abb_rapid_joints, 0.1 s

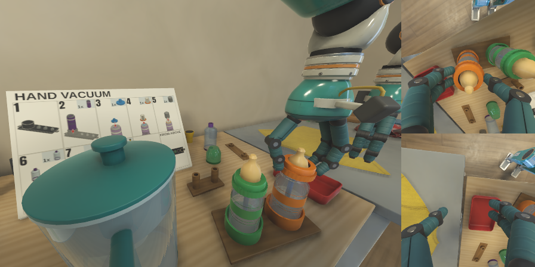R joints 86 88 -88 95 100 -72 -99, 456 -434 915, 0 0 -100, -53 85 0, 76, tips 0 -47 146, 12 46 146, -12 46 147. L joints 120 -2 -98 58 -64 71 163, 397 -211 923, 2 0 -100, 10 99 0, 50, tips 0 35 145, 12 -32 146, -12 -32 147. Torso joints 473. Base. Head -5 21. Camera 200 -9 1064, 93 -9 -35, -10 -100 0
T_ROB_R: MoveAbsJ [85.9,88.0,-87.5,94.5,100.4,-72.1,-98.9], vmax, fine, tool0;
T_ROB_R: g_MoveTo 75.6;
T_ROB_R: Set_thumb [0.0,-47.0,145.6];
T_ROB_R: Set_index [11.5,45.7,146.4];
T_ROB_R: Set_middle [-11.5,45.9,146.8];
T_ROB_L: MoveAbsJ [119.7,-2.3,-98.2,57.9,-64.4,71.0,162.5], vmax, fine, tool0;
T_ROB_L: g_MoveTo 50.0;
T_ROB_L: Set_thumb [0.0,35.4,144.9];
T_ROB_L: Set_index [11.5,-31.7,146.5];
T_ROB_L: Set_middle [-11.5,-31.8,146.5];
Set_torso [473.1];
Set_base [0.0,0.0,0.0];
Set_head [-5.5,20.7];

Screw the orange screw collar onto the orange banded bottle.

T_ROB_R: MoveAbsJ [86.0,88.0,-87.5,94.5,100.4,-72.1,-99.0], vmax, fine, tool0;
T_ROB_R: g_MoveTo 75.9;
T_ROB_R: Set_thumb [0.0,-47.2,145.6];
T_ROB_R: Set_index [11.5,45.2,146.4];
T_ROB_R: Set_middle [-11.5,45.9,146.7];
T_ROB_L: MoveAbsJ [119.4,-2.5,-98.4,57.4,-64.4,71.0,162.3], vmax, fine, tool0;
T_ROB_L: g_MoveTo 35.6;
T_ROB_L: Set_thumb [0.0,13.8,139.6];
T_ROB_L: Set_index [11.5,-12.8,141.5];
T_ROB_L: Set_middle [-11.5,-15.5,142.6];
